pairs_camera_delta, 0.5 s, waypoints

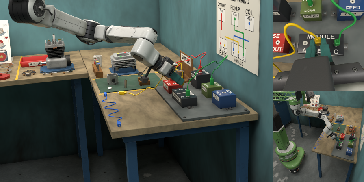R 182 -44 1871, 72 53 45, 38 25 -89, 14. Base. Camera 631, -5 -95 -30

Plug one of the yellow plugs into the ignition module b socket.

position x=+7 y=+1 z=+4 rotation rx=+0.8 ry=+0.8 rz=-0.2 grip=-14 | base forward=+0 left=+0 turn_left=+0.0
